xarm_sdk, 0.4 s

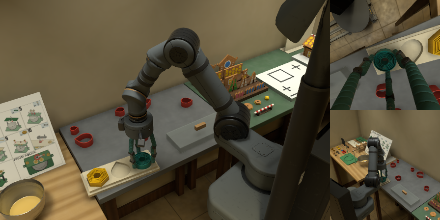R 483 150 42, -1 0 -100, -14 99 0, 68. Base. Camera -233 677 944, 59 -53 -61, -68 -73 -2
arm.set_servo_cartesian([482.9, 150.3, 42.1, 179.8, -0.4, -172.1])
arm.set_gripper_position(454)
base.move(0.0, 0.0, 0.0)

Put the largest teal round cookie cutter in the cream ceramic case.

arm.set_servo_cartesian([482.8, 150.6, 38.7, 179.8, -0.3, -172.1])
arm.set_gripper_position(439)
base.move(0.0, -0.2, 0.0)
